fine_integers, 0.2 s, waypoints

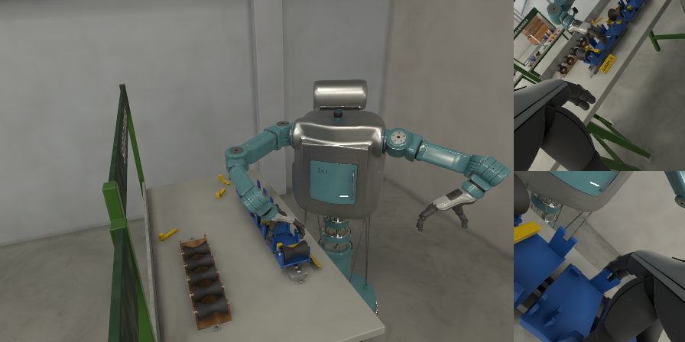R 502 -99 80, -2 1 -100, -65 76 2, 96, tips 15 -14 122, 21 115 119, 4 108 124. L 438 400 191, 0 0 -100, -34 94 0, 96, tips 15 22 118, 21 -115 119, 5 -115 120. Base. Camera 1527 253 849, -83 -36 -42, -38 92 -5
50162,-9944,8045,10800,-29370,-194,9600,1516,-1387,12185,2130,11503,11909,386,10825,12417,43765,40022,19135,5453,-30896,-20,9600,1537,2154,11798,2108,-11499,11870,452,-11496,12003,0,0,0

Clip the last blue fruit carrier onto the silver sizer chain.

50112,-9757,8100,10828,-29464,-21,9600,1516,-2488,11685,2130,12403,11309,386,11725,11917,43736,40060,19138,5406,-30984,-5,9600,1567,2165,11795,2113,-11486,11876,454,-11497,11999,-41,-41,-5
